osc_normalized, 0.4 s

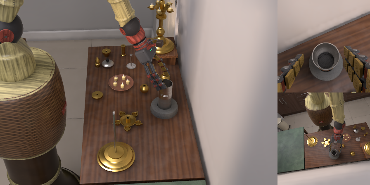R 605 149 949, 52 -15 -84, -27 -96 0, 82. Camera 570 -1107 1980, -4 75 -66, 100 6 1

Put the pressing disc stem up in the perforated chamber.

[-0.293, 0.445, 0.139, 0.000, -0.009, 0.195, 0.31]
